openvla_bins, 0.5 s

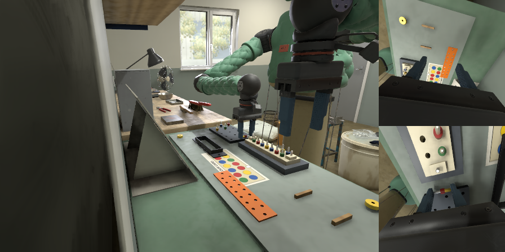R 240 38 828, 3 95 30, -94 13 -32, 42. L 220 1 383, 3 95 30, -93 13 -33, 72. Base. Camera 1193, -3 -95 -30

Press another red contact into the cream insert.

97 112 158 128 128 128 77 128 128 128 128 128 128 166 128 128 128
